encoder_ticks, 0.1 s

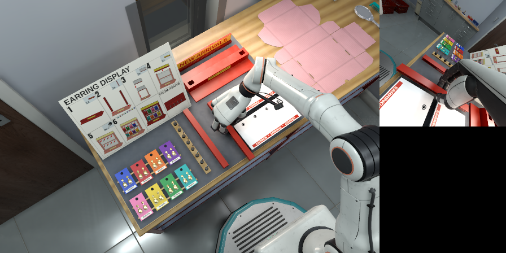R joints 11 35 91 13 80 -144, 613 9 46, 0 -6 -100, -5 100 -6, 18, tips 21 48 177, 33 86 178, 9 87 178, -14 59 81, -31 59 73. Torso joints 514. Base. Camera 340 356 1096, 31 -19 -93, -52 -86 0
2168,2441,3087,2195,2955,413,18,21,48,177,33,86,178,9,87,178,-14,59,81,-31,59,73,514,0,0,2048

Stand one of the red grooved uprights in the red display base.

2174,2430,3067,2184,2989,459,3,26,87,160,30,67,171,8,69,170,-14,61,79,-30,59,73,514,0,0,2048
